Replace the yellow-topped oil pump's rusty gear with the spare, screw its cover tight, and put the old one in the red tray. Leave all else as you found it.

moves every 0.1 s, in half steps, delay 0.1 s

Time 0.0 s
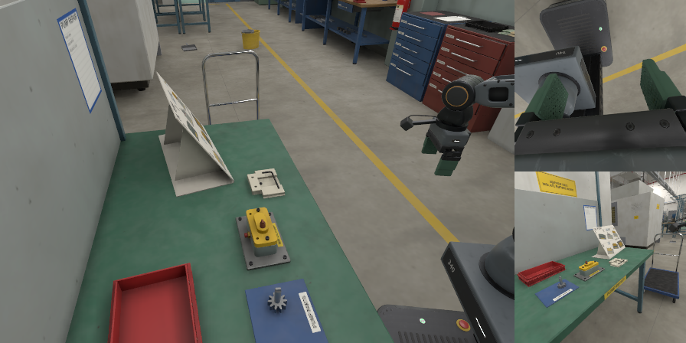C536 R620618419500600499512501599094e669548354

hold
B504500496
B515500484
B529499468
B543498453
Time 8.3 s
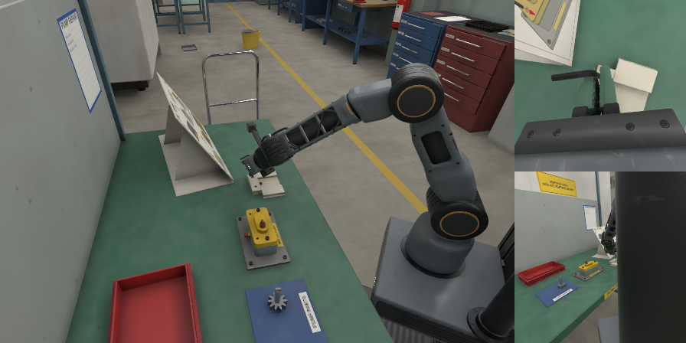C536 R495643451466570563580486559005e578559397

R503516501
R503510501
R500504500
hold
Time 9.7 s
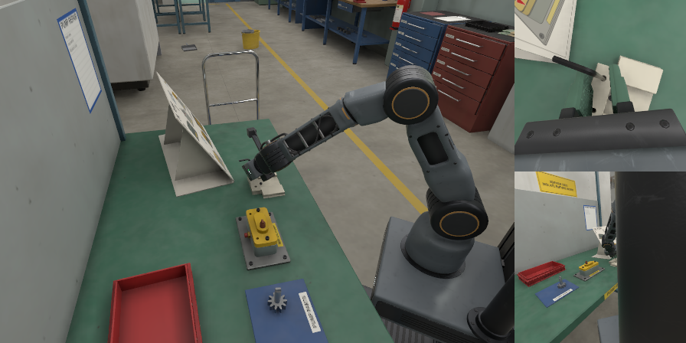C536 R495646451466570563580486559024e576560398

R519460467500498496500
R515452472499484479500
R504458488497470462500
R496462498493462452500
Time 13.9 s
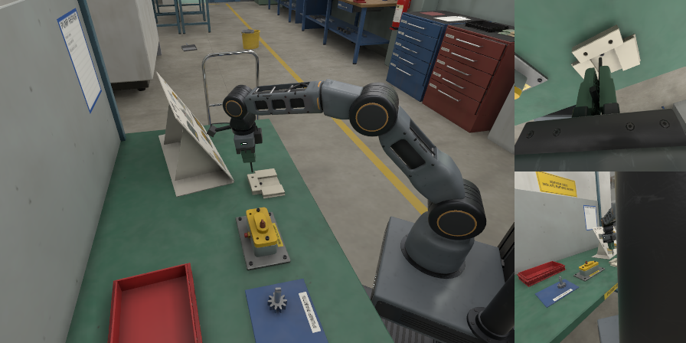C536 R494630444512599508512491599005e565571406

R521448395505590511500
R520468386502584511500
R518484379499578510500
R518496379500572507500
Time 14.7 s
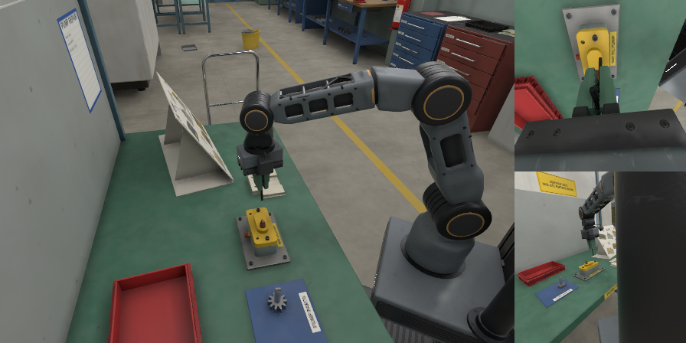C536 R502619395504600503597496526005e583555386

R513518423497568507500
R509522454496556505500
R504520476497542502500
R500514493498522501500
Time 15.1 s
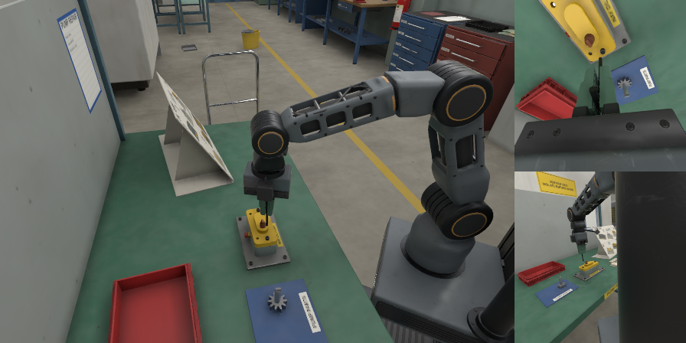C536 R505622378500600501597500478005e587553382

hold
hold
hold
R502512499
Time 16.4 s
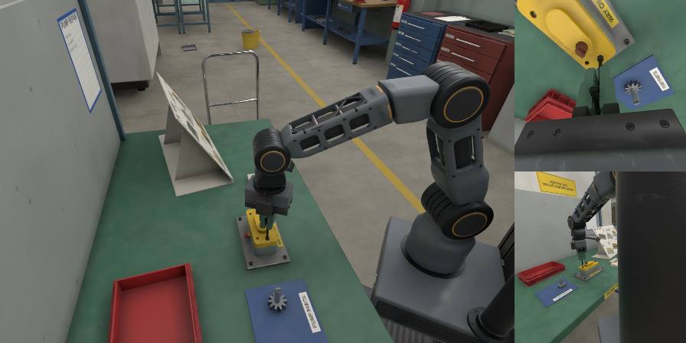C536 R505631377500600500595500468005e586554382

R500506500500450500500
R498504501502400499500
R498504501502380499500
R497504499502380499500
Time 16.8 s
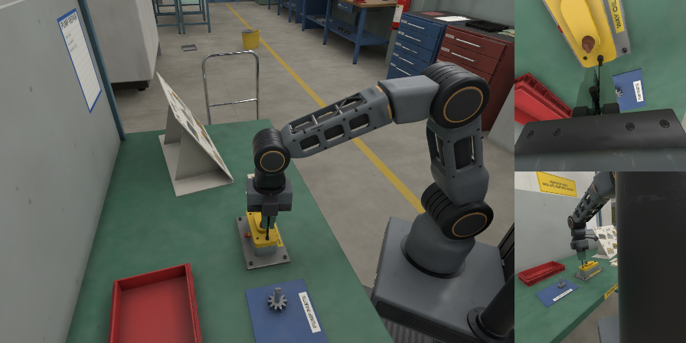C536 R505630377500600500599500515005e586554382

R499504498502380499500
R499504498502378499500
R499504498502380499500
R499504498502380499500
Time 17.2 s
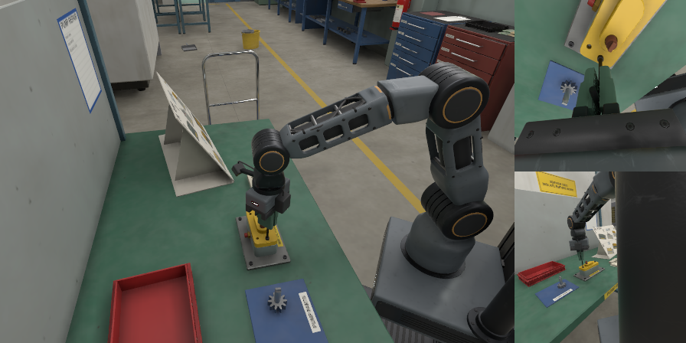C536 R505630377500600500551500586005e585554382

R499504498501380497500
R501504497499380498500
R502504499500378500500
R502504499500378500500
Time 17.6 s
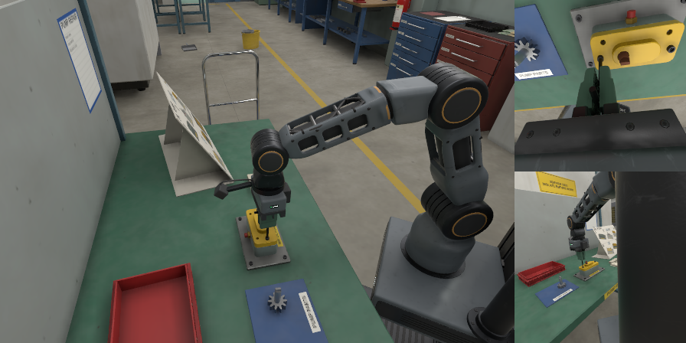C536 R505630376500600500466500594005e585554382

R502504499502378499500
R502504499502378499500
R502504499502380499500
R503504501502378499500
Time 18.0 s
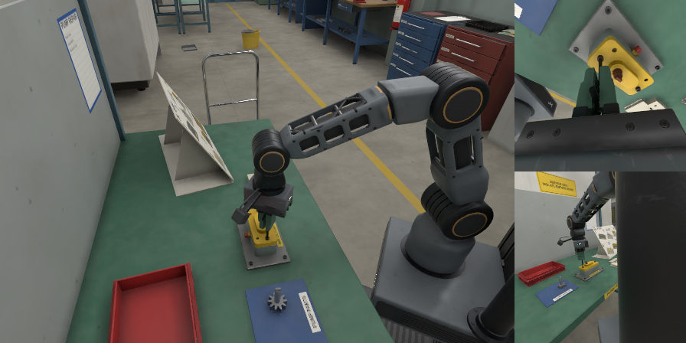C536 R505630376500600500405500532005e585554382

R503504501500380500500
R503504501500378500500
R503504501502380499500
R501504502502380499500
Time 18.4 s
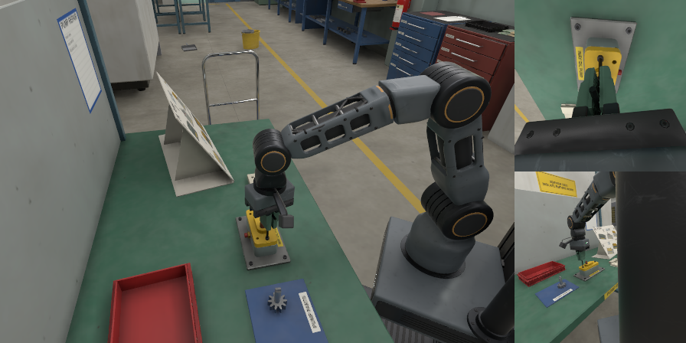C536 R505630376499600500416500446005e586554382

R501504502502378499500
R501504502502388499500
R501498502500430500500
R501492502499482498500
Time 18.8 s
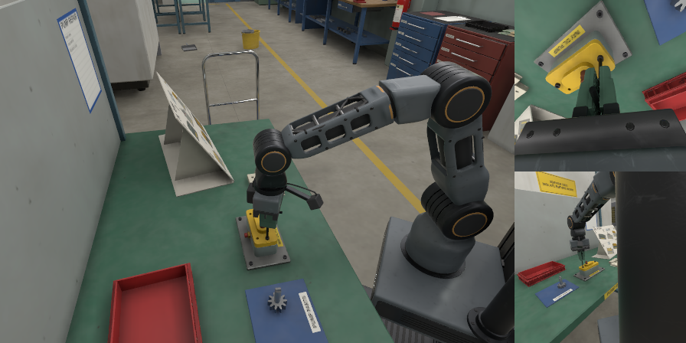C536 R505630376500600501482500402005e586554382

R500490500499544498500
R502494499500592500500
R499500498500612500500
R499500498500618500500
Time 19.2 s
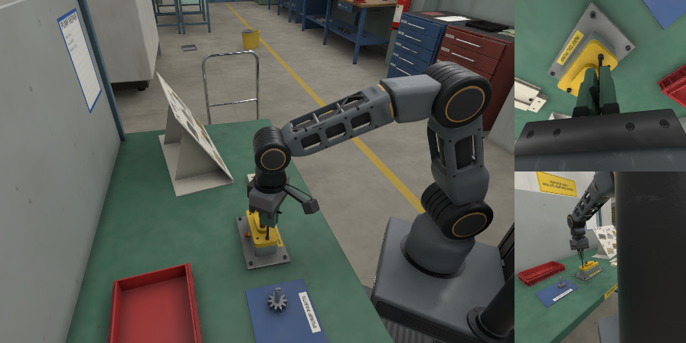C536 R506629376500600500445500417005e586553382

R499498498500620500500
R499498498500618500500
R497500499498618501500
R498500501498620501500
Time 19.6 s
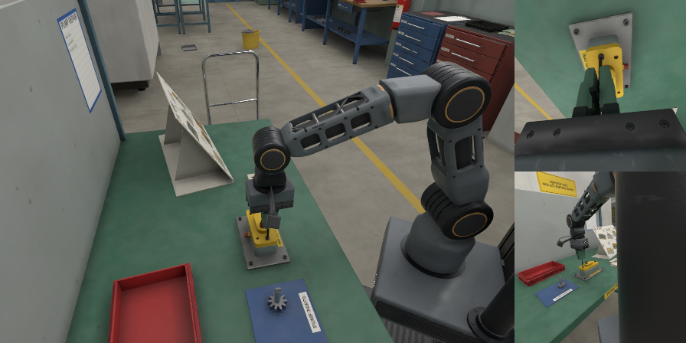C536 R505629376500600500400500490005e586554381

R498500501500618500500
R498500501500616500500
R498500501498618501500
R499500503498620501500
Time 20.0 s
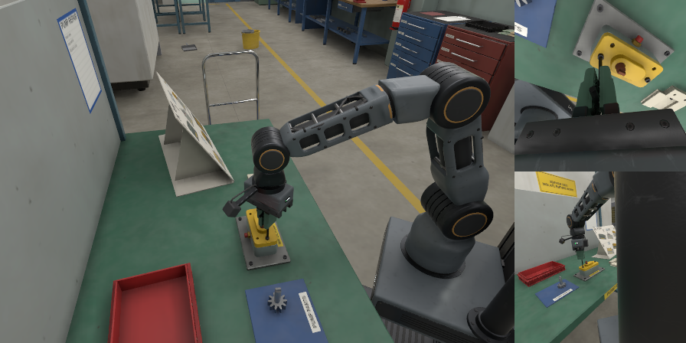C536 R505629376500600500429500570005e586554381

R499500503500620500500
R498500501499618498500
R500500500498618501500
R501500502498618501500
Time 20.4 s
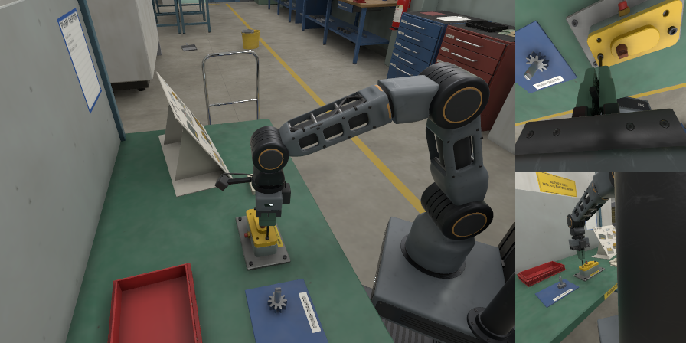C536 R505629376500600500511500599005e585554382

R501498502498618501500
R501498502500618500500
R501500502500620500500
R501500502498618501500
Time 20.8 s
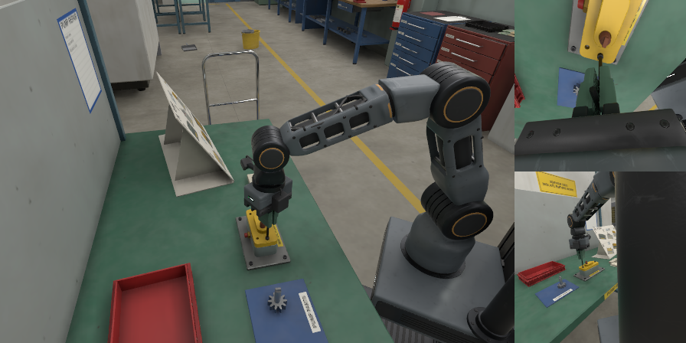C536 R505629377500600500584500555005e586554382

R503500501498618501500
R503500501500618500500
R502500499500618500500
R502500499498610501500
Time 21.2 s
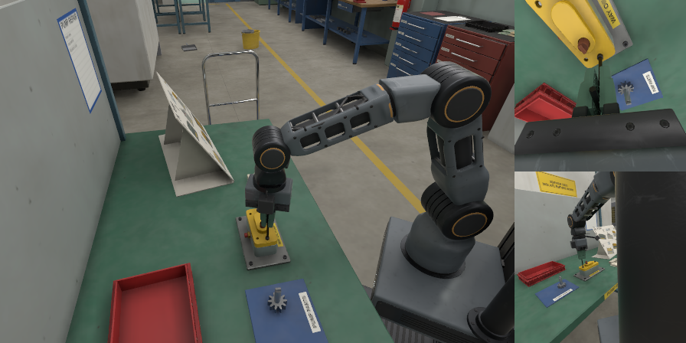C536 R505629377500600500595500470005e586553382

R502508499498568501500
R501516502500526500500
R500514500
hold
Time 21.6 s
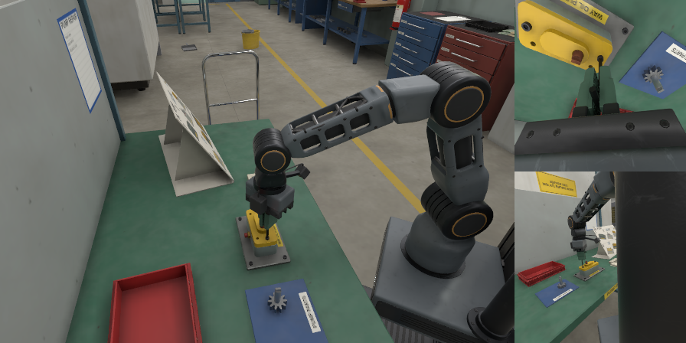C536 R505630377499600500575500433005e586553382

hold
R498506501501450497500
R498504501502400499500
R498504501500380500500
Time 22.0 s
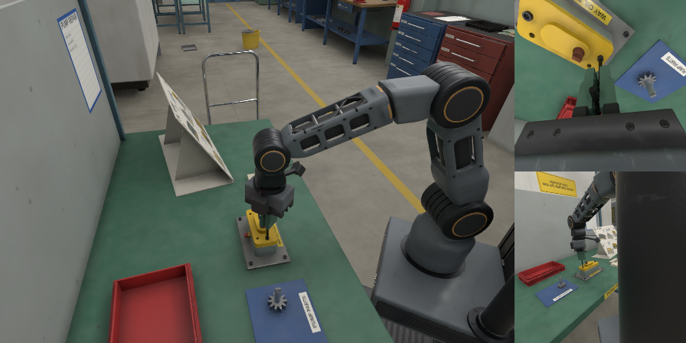C536 R505630377500600500588500453005e586554382

R498504501500380500500
R497504499502378499500
R497504499502378499500
R499504498502378499500
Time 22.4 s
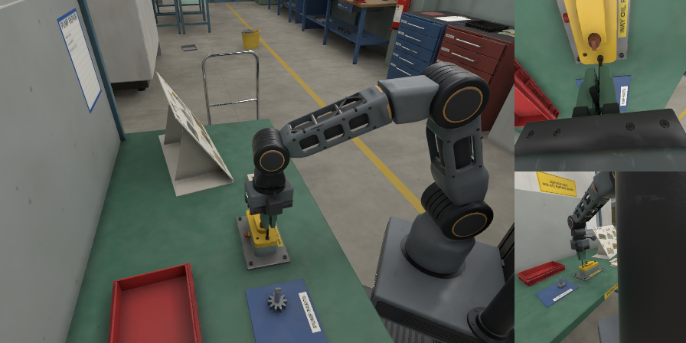C536 R505630377500600500592500539005e585554382

R499504498502380499500
R499504498502378499500
R499504498500380500500
R501504497500380500500
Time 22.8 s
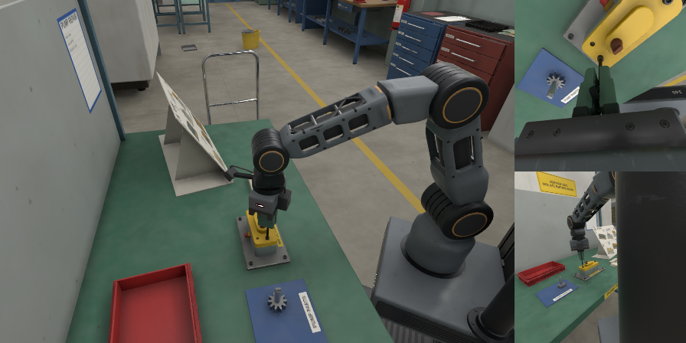C536 R505630376500600500528500596005e585554382

R501504497502380499500
R501504497502378499500
R502504499501380497500
R502504499501380497500
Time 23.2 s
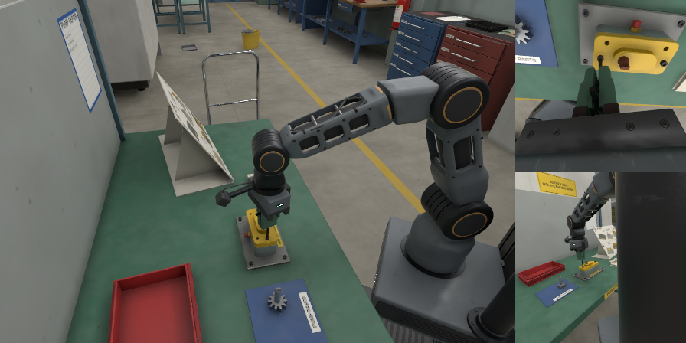C536 R505630376500600500444499583005e585554382

R502504499502378499500
R503504501500378500500
R503504501500378500500
R503504501502378499500
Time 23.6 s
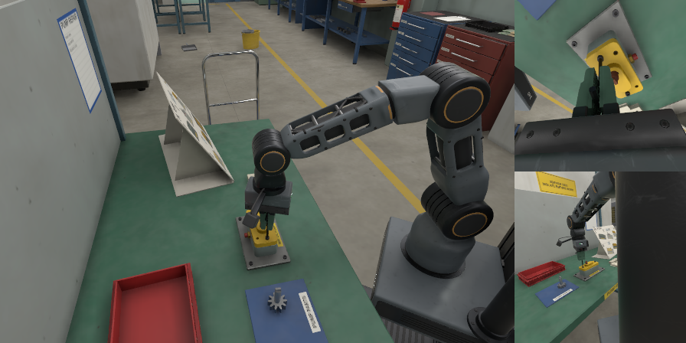C536 R505630376499600500400500509005e586554381

R503504501502378499500
R501504502502378499500
R501504502502380499500
R501504502502378499500
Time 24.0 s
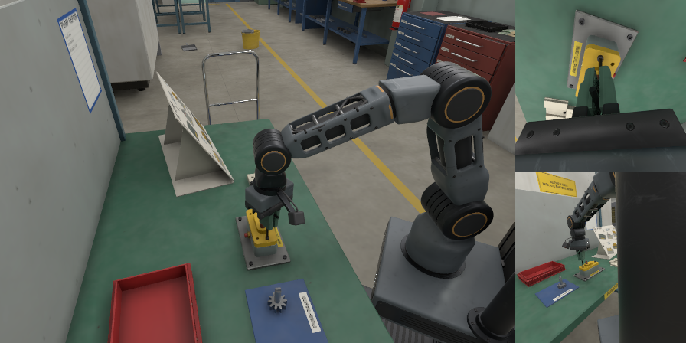C536 R505630376500600500430500428005e586554382

R501504502502388499500
R501498502500428500500
R501492502499480498500
R500490500499544498500
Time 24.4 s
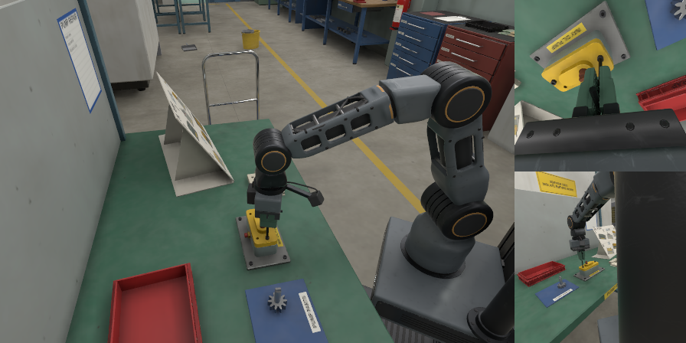C536 R505630376500600500487500401005e586553382

R502494499500594500500
R499500498500614500500
R499500498500618500500
R497500499500618500500
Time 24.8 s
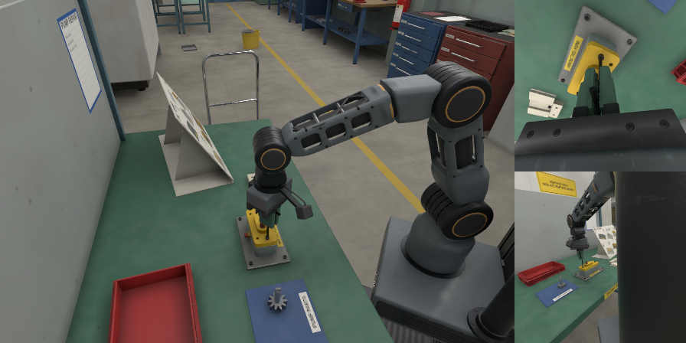C536 R505629376500600500428500431005e586553382

R499498498498618501500
R497500499498618501500
R498500501500618500500
R498500501500620500500
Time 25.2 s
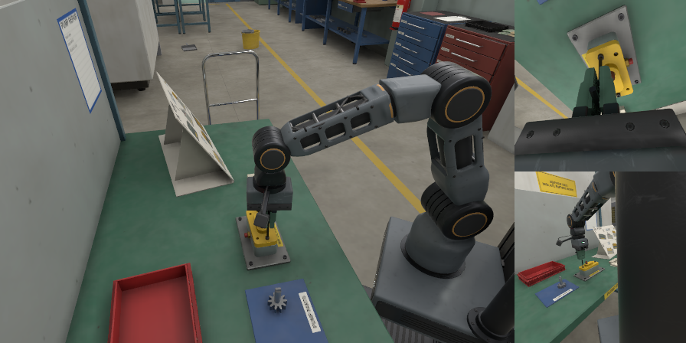C536 R505629376500600500401500512005e586553382

R498500501500620500500
R498500501498618501500
R498500501498618501500
R501498502498618501500
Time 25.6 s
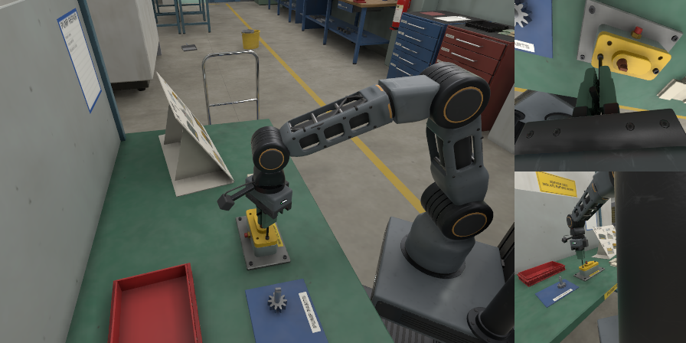C536 R505629376500600500446500584005e586554382

R501500502499620498500
R499500503499620498500
R499500503500620500500
R501500502498618501500
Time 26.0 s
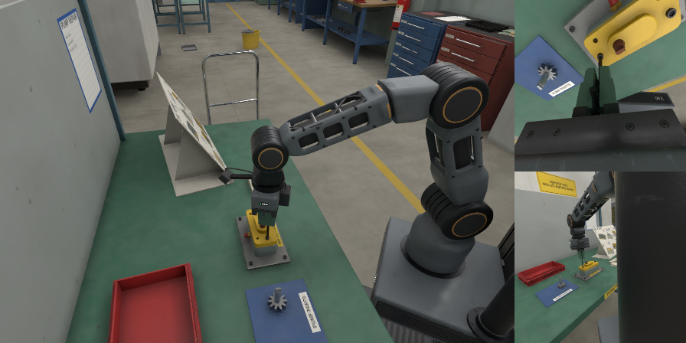C536 R505629377501600500532500595005e585554382

R503500501498616501500
R501500502500618500500
R501498502500620500500
R502498499500620500500
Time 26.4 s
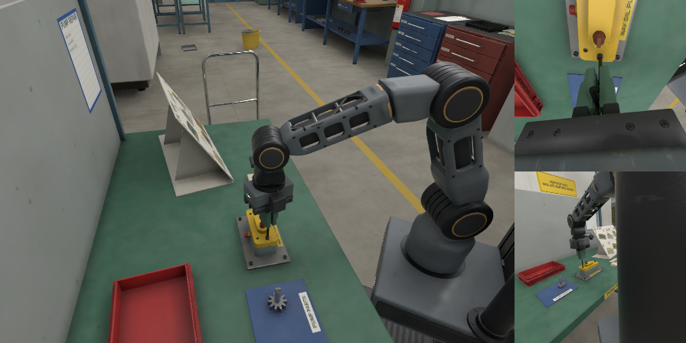C536 R505629377500600500593500535005e586554382

R503500501498618501500
R502500499498620501500
R502500499500610500500
R502508499500570500500
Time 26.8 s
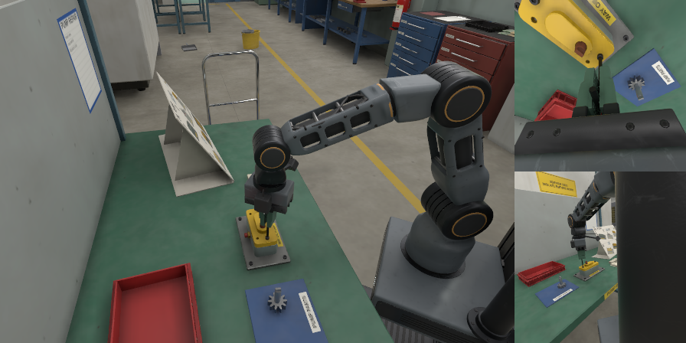C536 R505629377500600500587500450005e586553382

R500516500500524500500
R501514502
R500508500
hold
hold
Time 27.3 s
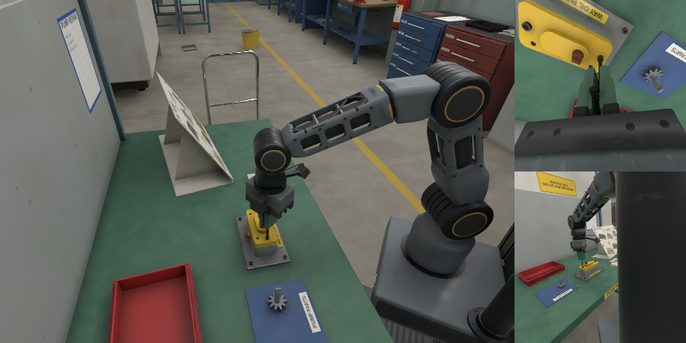C536 R505630377500600500575500434005e586553382

R500506500502450499500
R498504501502402499500
R498504501502382499500
R498504501500380500500
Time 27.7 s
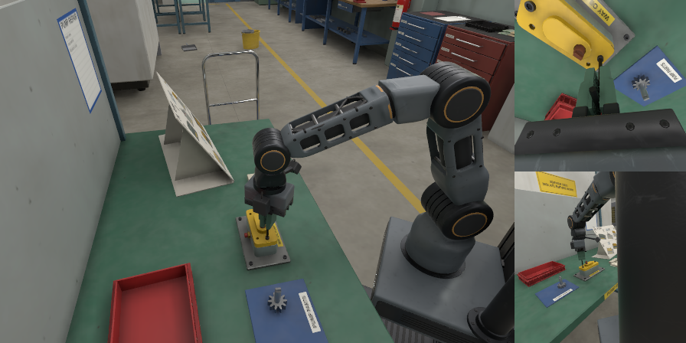C536 R505630377500600501593500463005e586554382

R498504501500380500500
R497504499502378499500
R499504498502378499500
R499504498502378499500
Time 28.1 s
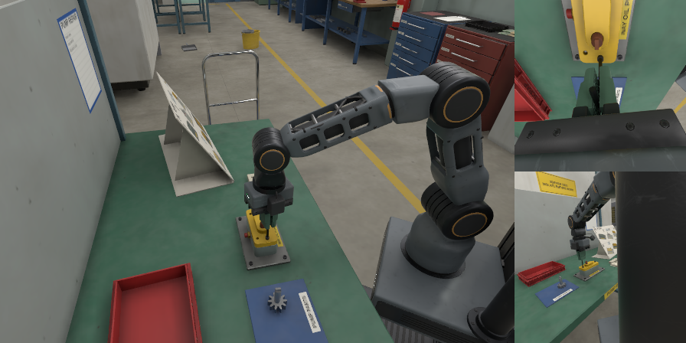C536 R505630377500600500588500548005e585554382

R499504498502378499500
R499504498502378499500
R501504497502380499500
R502504499500380500500
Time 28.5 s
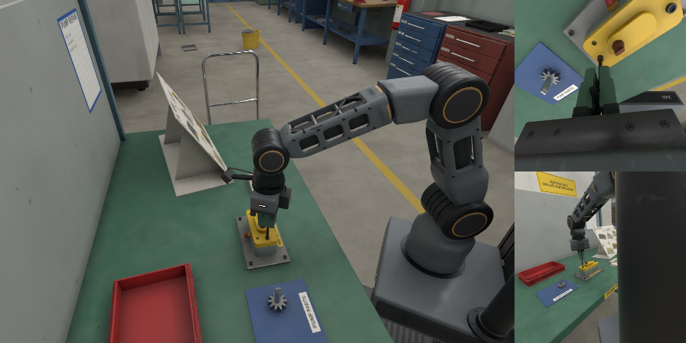C536 R505630376500600500517500598005e585554382

R502504499499380498500
R502504499501380497500
R502504499502380499500
R502504499502380499500
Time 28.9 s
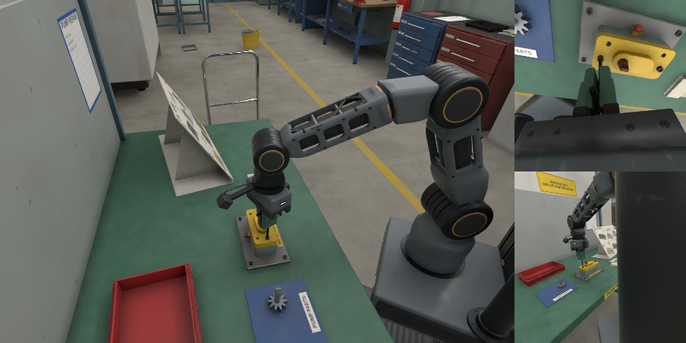C536 R505630376500600500435500576005e585554382

R502504499502380499500
R503504501502378499500
R503504501500380500500
R503504501500378500500
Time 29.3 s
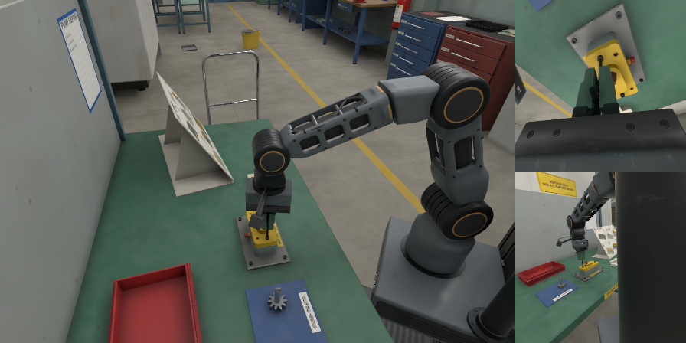C536 R505630376500600500400500498005e586554381

R503504501502380499500
R501504502502380499500
R501504502502380499500
R501504502502388499500
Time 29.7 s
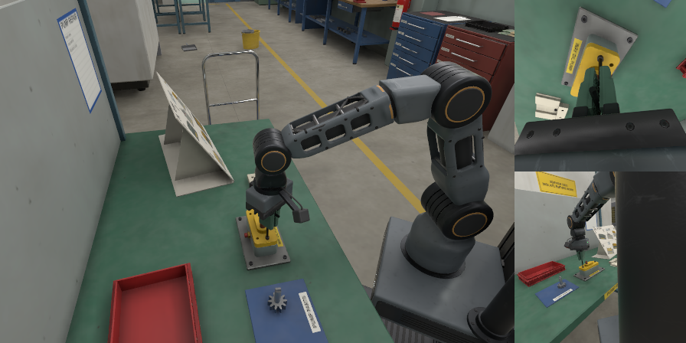C536 R505630376500600500438500421005e586553382

R501498502500430500500
R501492502499480498500
R500490500499542498500
R502494499500592500500
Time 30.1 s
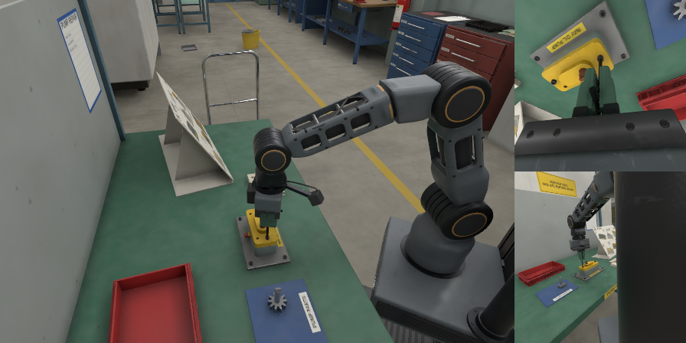C536 R505629376500600500485500401005e586553382

R499500498500614500500
R499500498500618500500
R497500499500620500500
R497498499498618501500
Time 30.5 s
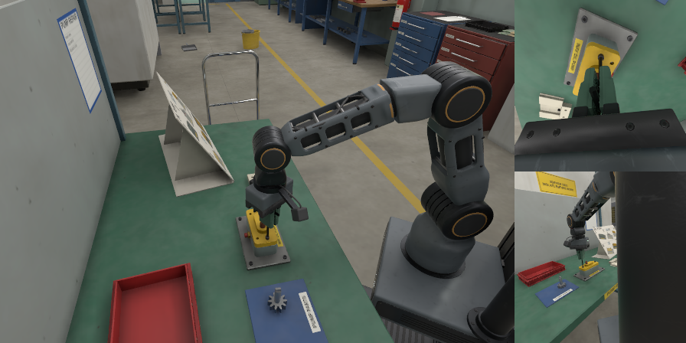C536 R505629376500600500420500440005e586553382

R497500499498618501500
R500500500500620500500
R500500500500618500500
R498498501500618500500
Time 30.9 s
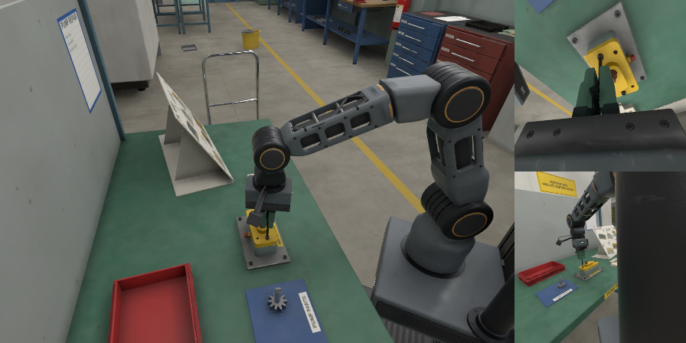C536 R505629376500600500403500523005e586554382

R498500501498618501500
R498500501498620501500
R499500503498620501500
R499500503499618498500
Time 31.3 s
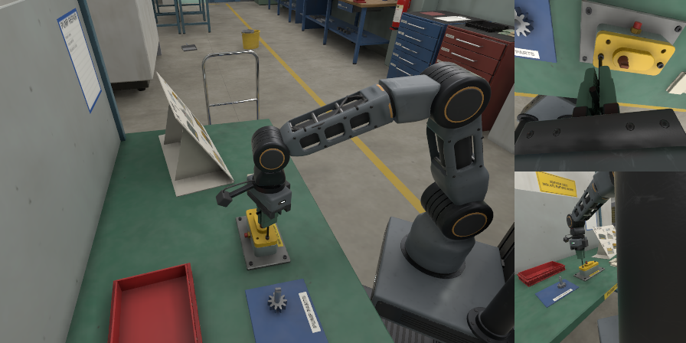C536 R505629376500600500457500590005e586554382

R501500502499620498500
R501500502498620501500
R501500502498620501500
R501500502500620500500
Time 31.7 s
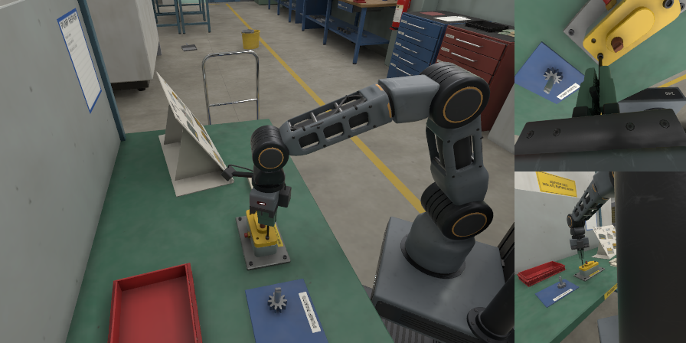C536 R505629376500600500542500591005e586554382

R501500502500620500500
R501500502500618500500
R501498502498618501500
R502498499498620501500
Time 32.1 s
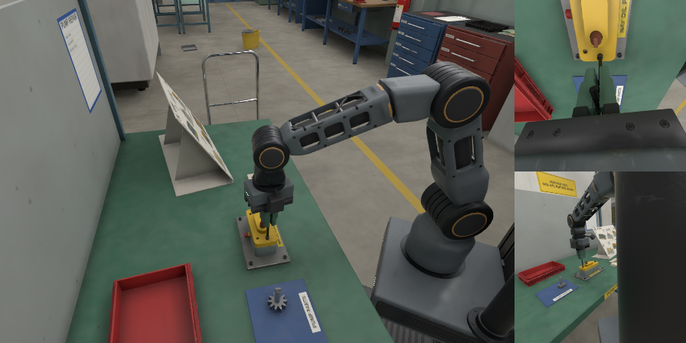C536 R505629377500600500597500525005e586554382

R503500498500618500500
R502502499500612500500
R500508500500570500500
R501514502
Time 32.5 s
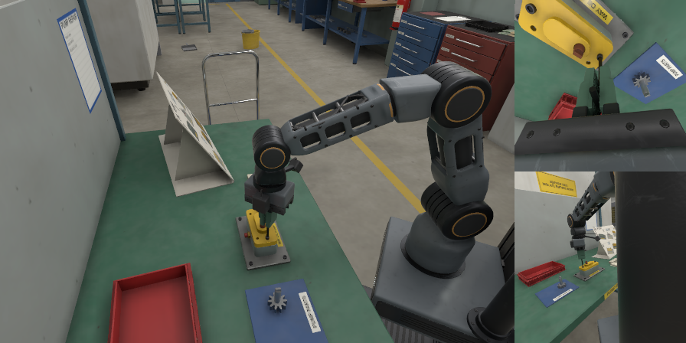C536 R505629377500600500581500442005e586553382

R500512500500504500500
hold
R500508500
hold
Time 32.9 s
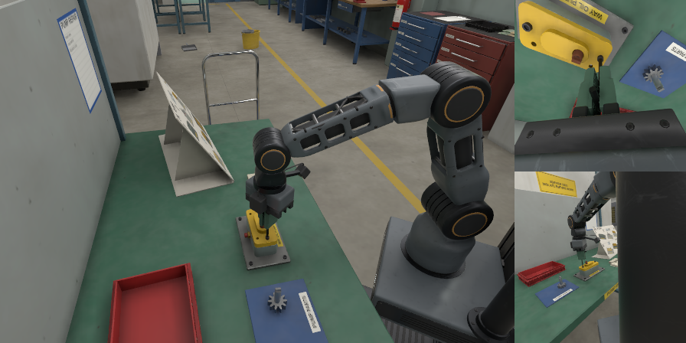C536 R505630377500600500574500433005e586554382

R500508500500490500500
R500506500500450500500
R498504501502406499500
R498504501502384499500
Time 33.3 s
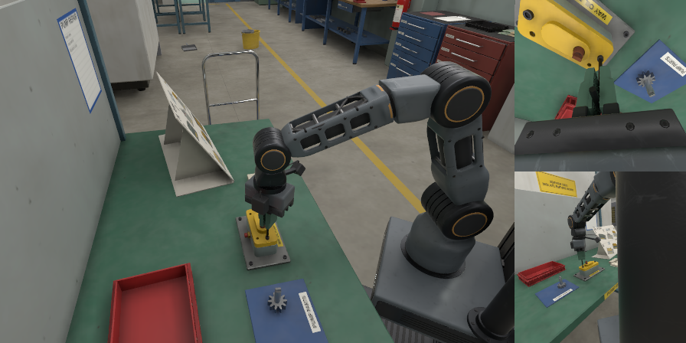C536 R505630377499600500588500453005e586553382

R498504501502380499500
R498504501500378500500
R497504499502378499500
R499504498502380499500
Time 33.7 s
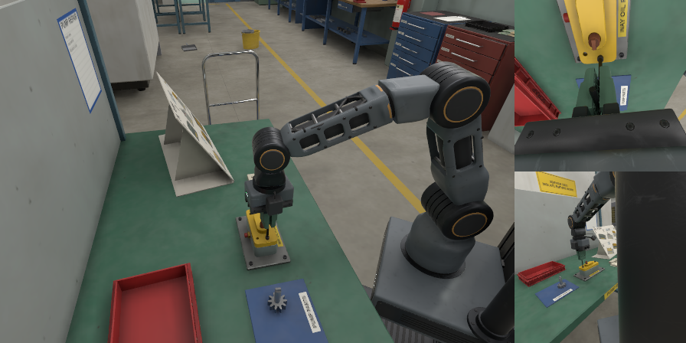C536 R505630377499600500593501538005e586554382

R499504498502378499500
R499504498502378499500
R499504498502380499500
R501504497502378499500
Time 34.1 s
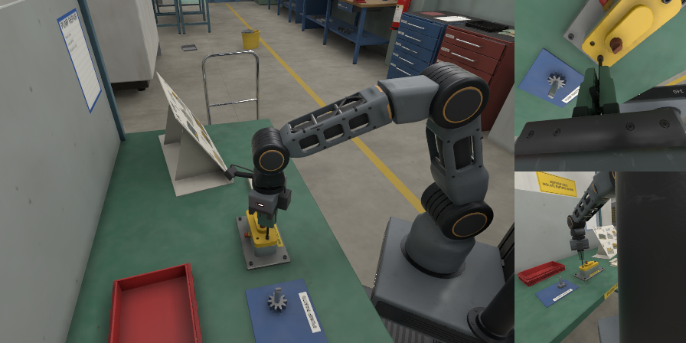C536 R505630376500600500529500596005e585554382

R502504499500378500500
R502504499500380500500
R502504499501380497500
R502504499503380498500
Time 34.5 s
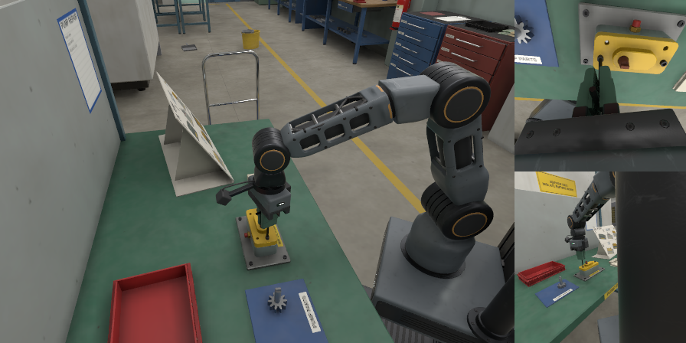C536 R505630376499600500444500583005e586554382

R502504499502378499500
R503504501502380499500
R503504501502380499500
R503504501502378499500
